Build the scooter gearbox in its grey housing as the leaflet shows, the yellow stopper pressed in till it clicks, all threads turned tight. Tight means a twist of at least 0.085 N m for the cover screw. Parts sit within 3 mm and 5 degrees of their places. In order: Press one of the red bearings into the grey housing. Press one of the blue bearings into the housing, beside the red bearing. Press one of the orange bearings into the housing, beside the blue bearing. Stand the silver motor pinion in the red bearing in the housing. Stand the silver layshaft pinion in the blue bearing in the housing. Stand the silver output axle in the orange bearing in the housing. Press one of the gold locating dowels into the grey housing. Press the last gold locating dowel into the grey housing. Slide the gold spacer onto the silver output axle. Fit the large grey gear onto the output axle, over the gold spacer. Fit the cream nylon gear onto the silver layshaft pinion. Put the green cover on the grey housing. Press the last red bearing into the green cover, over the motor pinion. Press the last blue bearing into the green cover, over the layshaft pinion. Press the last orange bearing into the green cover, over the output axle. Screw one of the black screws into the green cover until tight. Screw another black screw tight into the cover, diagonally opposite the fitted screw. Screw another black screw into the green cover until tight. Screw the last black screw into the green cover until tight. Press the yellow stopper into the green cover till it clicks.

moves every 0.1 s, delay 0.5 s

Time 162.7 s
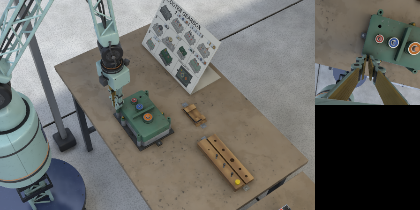C553 R454858525500600500565500424007e435657519

R500499500500492500500
R500500500500476500500
R500500500500463500500
R500500500500459500500
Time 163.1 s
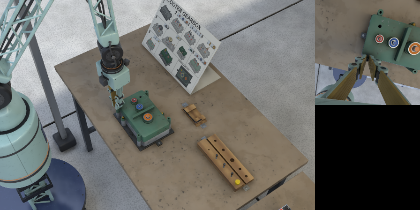C553 R454858525500600500565500424016e435657519

R500500500500459500500
R500500500500459500500
R500500500500458501503
R500500500500458501500
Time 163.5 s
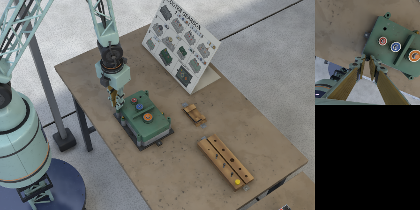C553 R454858525500600500581500441015e435657519

R501500500500459500500
R500500500501459500500
R500500500500459500500
R500500500500456500500
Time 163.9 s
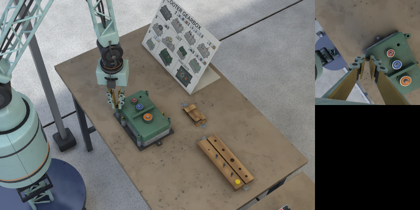C553 R454858525500600500600500499015e435657520

R500500500500456500500
R500500500500458500500
R500500500500459500500
R500500500500459500500
